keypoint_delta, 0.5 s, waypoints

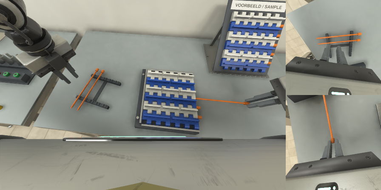R 414 386 162, -49 87 5, 11 1 99, 11. L -251 307 227, 0 100 0, 62 0 78, 21. Base. Head 0 63. Camera 429, 0 89 46, 100 0 0

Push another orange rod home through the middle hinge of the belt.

R440500506501501505500500496 L500500500 B500500500 E500499
